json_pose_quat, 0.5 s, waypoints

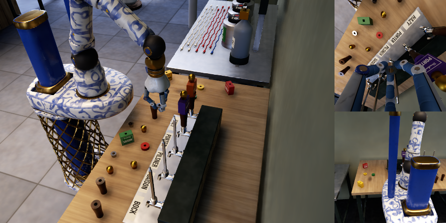R 445 -122 268, 1 1 -100, 98 21 1, 16, tips 0 -15 146, 15 8 147, -14 8 146. Base. Camera 763 -865 941, -27 70 -66, 94 33 -4
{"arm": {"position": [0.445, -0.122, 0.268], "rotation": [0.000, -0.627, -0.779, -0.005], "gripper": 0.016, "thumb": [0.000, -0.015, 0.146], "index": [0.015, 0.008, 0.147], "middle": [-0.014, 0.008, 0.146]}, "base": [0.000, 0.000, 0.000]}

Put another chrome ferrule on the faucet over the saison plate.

{"arm": {"position": [0.526, -0.298, 0.328], "rotation": [-0.003, -0.704, -0.710, -0.002], "gripper": 0.001, "thumb": [0.000, -0.008, 0.143], "index": [0.004, 0.002, 0.141], "middle": [-0.003, 0.003, 0.141]}}
